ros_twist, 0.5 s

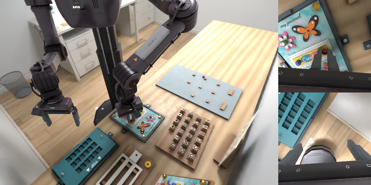R 519 -104 109, 17 -6 -98, -1 -100 6, 110. L 461 173 32, 0 0 -100, 36 -93 0, 13. Base. Camera 876 243 646, -69 -4 -72, 0 100 -5

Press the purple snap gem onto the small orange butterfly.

right_twist: {linear: {x: -0.001, y: 0.000, z: 0.000}, angular: {x: 0.00, y: 0.00, z: 0.00}}
right_gripper: {position: 0.110}
left_twist: {linear: {x: 0.000, y: 0.002, z: 0.005}, angular: {x: 0.00, y: 0.00, z: 0.00}}
left_gripper: {position: 0.028}
cmd_vel: {linear: {x: 0.000, y: 0.000}, angular: {z: 0.000}}
